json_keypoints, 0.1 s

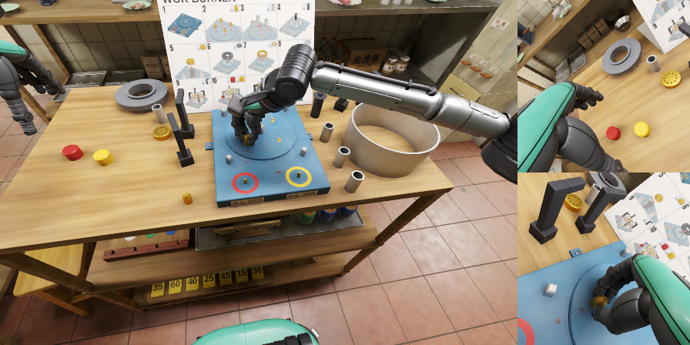R 543 -65 57, -2 0 -100, 86 51 -2, 9, tips 15 34 124, 25 58 125, 5 57 125, -10 43 56, -22 42 51. L 542 297 180, 0 0 -100, -100 -1 0, 96, tips 15 12 123, 21 -106 124, 4 -106 125, -13 -107 122, -28 -104 102. Base. Head -10 42. Camera 147 -15 422, 61 -12 -78, -17 -99 3
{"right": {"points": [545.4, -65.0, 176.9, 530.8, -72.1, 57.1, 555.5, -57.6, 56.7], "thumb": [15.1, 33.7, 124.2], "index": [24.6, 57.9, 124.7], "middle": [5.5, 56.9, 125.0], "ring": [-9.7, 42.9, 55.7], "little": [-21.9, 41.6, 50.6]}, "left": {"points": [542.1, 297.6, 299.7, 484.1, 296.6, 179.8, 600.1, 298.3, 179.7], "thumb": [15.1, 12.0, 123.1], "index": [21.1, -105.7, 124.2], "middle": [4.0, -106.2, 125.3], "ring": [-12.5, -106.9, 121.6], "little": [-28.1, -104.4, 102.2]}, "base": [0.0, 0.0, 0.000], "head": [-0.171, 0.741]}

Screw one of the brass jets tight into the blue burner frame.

{"right": {"points": [546.7, -64.3, 176.4, 533.9, -64.4, 56.7, 553.8, -63.0, 56.2], "thumb": [17.5, 58.3, 114.2], "index": [22.2, 48.9, 121.6], "middle": [5.3, 46.2, 120.2], "ring": [-9.8, 43.1, 55.7], "little": [-21.5, 41.2, 51.2]}, "left": {"points": [542.5, 298.4, 299.3, 484.5, 297.3, 179.3, 600.5, 299.0, 179.3]}}
